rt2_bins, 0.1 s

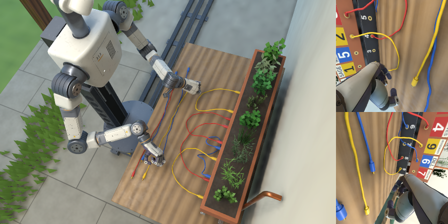R 470 -336 72, 11 -80 -58, 98 20 -9, 15, tips 17 25 107, 17 68 108, 7 43 74, -10 40 66, -21 39 60. L 493 195 61, 0 74 -68, -93 24 26, 15, tips 17 -25 107, 17 -68 108, 6 -43 74, -10 -40 66, -21 -39 60. Base. Camera 799 -553 1422, -26 35 -90, 91 40 -10

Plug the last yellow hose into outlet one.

0 122 118 126 133 125 119 214 128 128 128 128 128 128 128 128 128 128 128 128 128 128 128 123 127 128 128 116 136 213 128 128 128 128 128 128 128 128 128 128 128 128 128 128 128 128 128 128
